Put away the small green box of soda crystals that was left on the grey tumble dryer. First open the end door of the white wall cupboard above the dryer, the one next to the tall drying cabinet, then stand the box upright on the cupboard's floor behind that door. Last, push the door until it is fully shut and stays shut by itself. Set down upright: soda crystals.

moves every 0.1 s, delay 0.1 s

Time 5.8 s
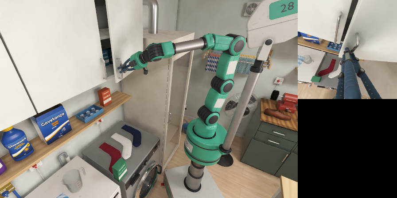C531 R454592492423550541486425565018e633551499

R555499490500501500500
R556499492500501500500
R556499495
R556499498500501499500
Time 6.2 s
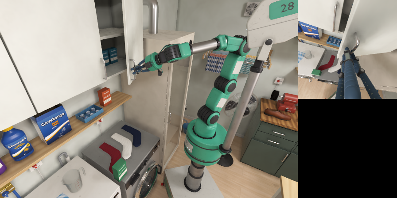C531 R477592488424549542487425564018e650554508

R556499501500502499500
R556499504499502498500
R556499507498502496500
R557500510497501495500
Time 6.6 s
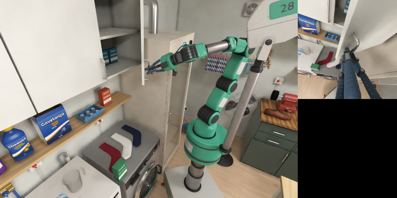C531 R500592489425550543488425565018e666560522

R555500513496502493500
R554500515495502491500
R553500518493502490500
R553500521493502489500
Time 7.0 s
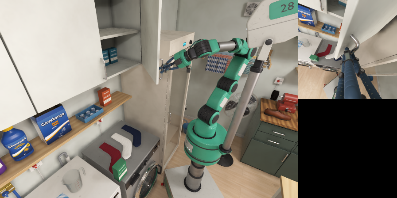C531 R523592495430558541482430569018e679569535

R552500524493502489500
R549499525494502490500
R544499525495502492500
R540499525496502494500
